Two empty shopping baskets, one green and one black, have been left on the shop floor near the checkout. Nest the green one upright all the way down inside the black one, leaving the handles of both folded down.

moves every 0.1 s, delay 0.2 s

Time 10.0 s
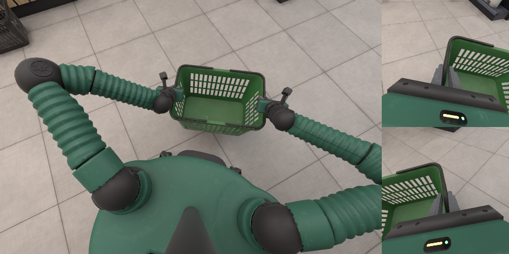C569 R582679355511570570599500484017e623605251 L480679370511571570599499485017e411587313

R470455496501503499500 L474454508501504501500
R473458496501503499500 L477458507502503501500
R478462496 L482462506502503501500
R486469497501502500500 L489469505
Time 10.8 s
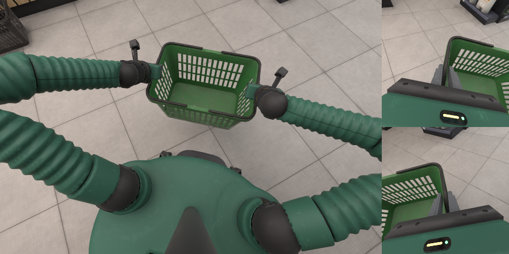C569 R565651352517570569597500476017e615586259 L464650376517571569597499477017e411556281

hold
B500500501
B501502501
B503506502
B506511503
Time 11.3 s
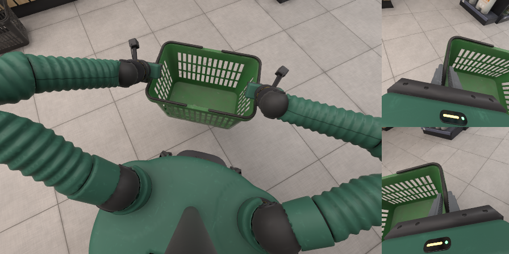C569 R565650352517570569597500476017e615585259 L464650376517570569597499477017e412555281

B509515504
B511519505
B513523507
B516527508
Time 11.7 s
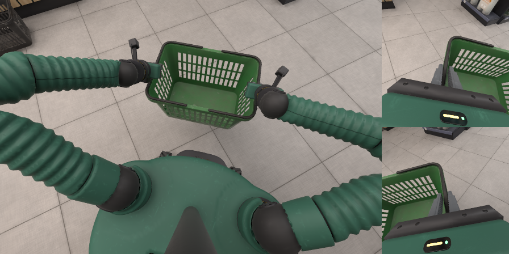C569 R564650352517570569597500476017e614585259 L464650376517570569597499477017e411555281

B518531509
B520534510
B522538511
B524542512
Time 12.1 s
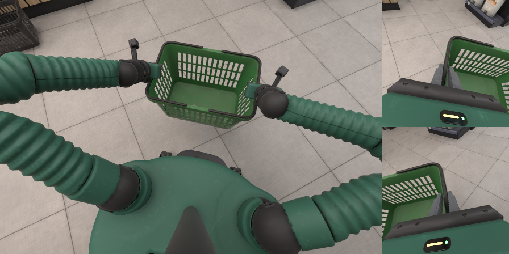C569 R564650352516570569597500476017e614585259 L464650376517570569597499477017e411555281

B525545513
B527548514
B529550514
B530553515
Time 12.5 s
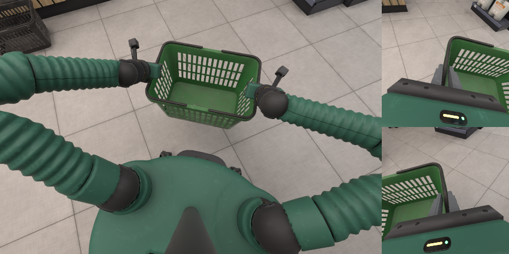C569 R564650352517570569597500476017e614585259 L464650376517570569597499477017e411555281

B531556516
B533558517
B534560517
B534561517
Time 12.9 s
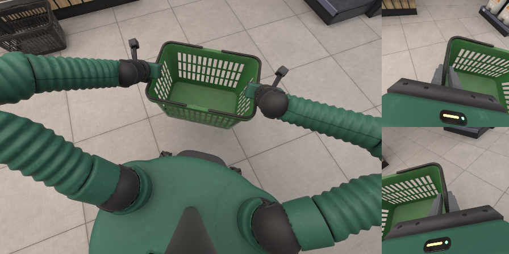C569 R564650352516570569597500476017e614585259 L464650376517570569597499477017e411555281

B535562518
B536563519
B536564519
B536565518
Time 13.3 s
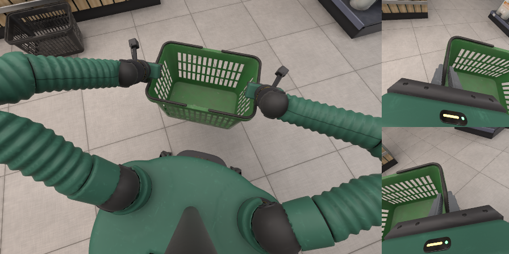C569 R564650352517570569597500476017e611585263 L464650376517570569597499477017e408555283

B536565518
B536564519
B536564519
B536563518
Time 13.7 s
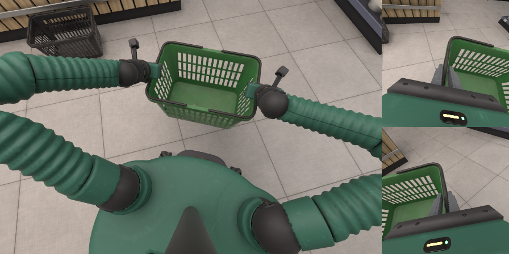C569 R565650352517570569597500477017e614585259 L464650376517570569597499477017e412555280

B535562518
B534560517
B533559517
B532557517
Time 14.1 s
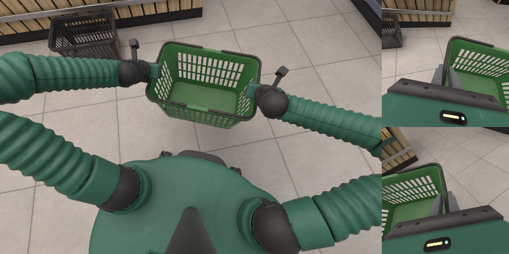C569 R565650352517570569597500477017e615585259 L464650376517570569597499477017e412555280

B531555516
B530553515
B528550514
B527547513
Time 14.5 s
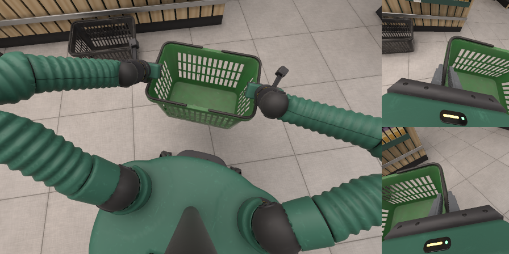C569 R565650352517570569597500477017e615585259 L464650376517570569597499477017e412555280

B525543513
B523540512
B521537511
B519534510
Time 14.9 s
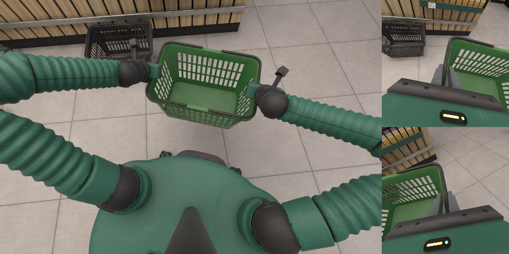C569 R565650351517570569597500477017e615585259 L464650376517570569597499477017e412555280

B517530508
B515526507
B512521506
B510517505
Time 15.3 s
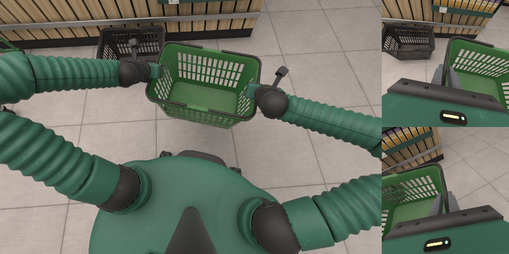C569 R565650352517570569597500476017e614585260 L464650376517570569597499477017e411555281

B508513504
B505509503
B503505501
hold
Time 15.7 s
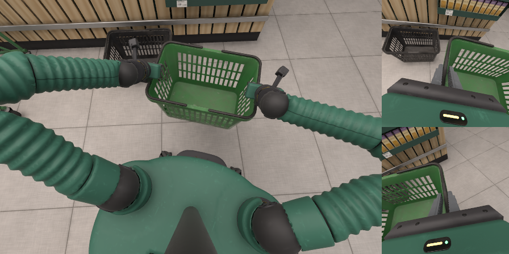C569 R565650351517570569597500477017e615585259 L465650376517570569597499477017e412555280

hold
hold
hold
hold
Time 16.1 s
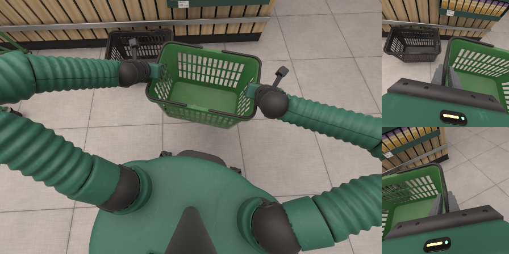C569 R565650352517570569597500477017e615585259 L464650376517570569597499477017e412555280

B501501501
B506505503
B512511505
B518517508
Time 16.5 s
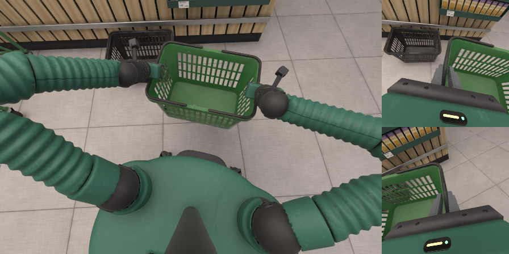C569 R564650352516570569597501477017e614585260 L464649376517570569597499477017e411555281

B524523511
B530528513
B535532515
B539536518
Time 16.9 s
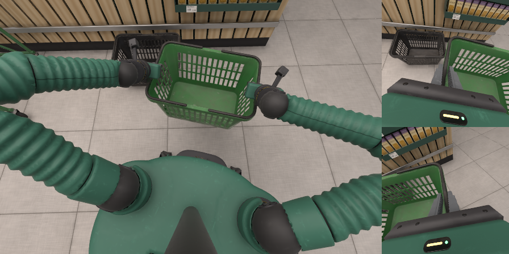C569 R564650352516570569597501477017e615585257 L464650376517570569597499477017e412555279

B543540520
R498497500500500499500 B546543521
B548545522
B550546523
